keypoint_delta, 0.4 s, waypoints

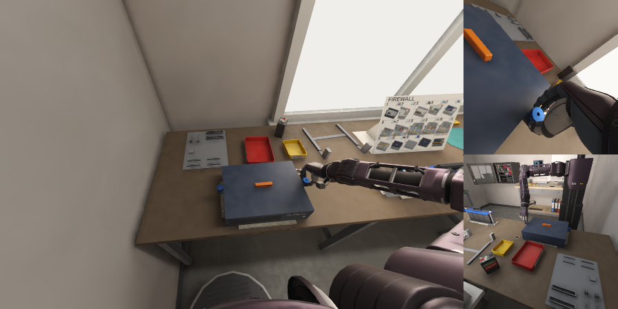R 305 558 361, -1 100 0, -29 0 96, 21, tips 12 21 104, 21 54 106, 6 54 106, -8 34 55, -18 33 50. Base. Head -12 48. Camera 662, 0 74 67, 100 0 0

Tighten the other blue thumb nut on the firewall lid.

R500501499491500516510500484t502517495i499493497m499493496r500500497l501500498 B500500500
